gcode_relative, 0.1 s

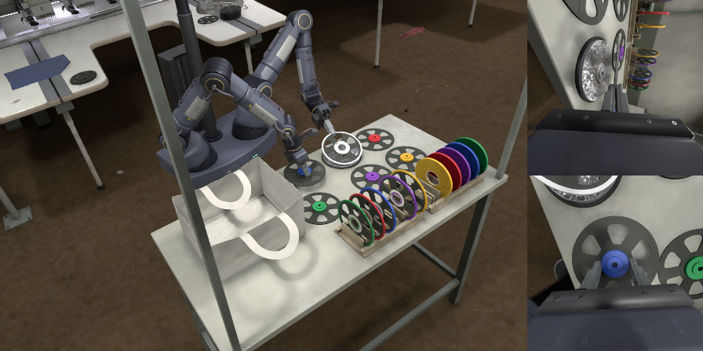R 397 125 25, 8 23 -97, 94 -33 0, 51. L 348 352 52, 88 -35 -34, 32 -12 94, 2. Base. Camera 1311 -748 1051, -62 46 -63, 66 74 -11

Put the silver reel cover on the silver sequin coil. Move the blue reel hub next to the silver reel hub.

T1 G91 G1 X0.1 Y0.0 Z-1.0 A0.0 B0.0 C0.0 S49.0
T2 G91 G1 X0.2 Y-0.2 Z-1.9 A0.2 B0.1 C0.0 S0.0
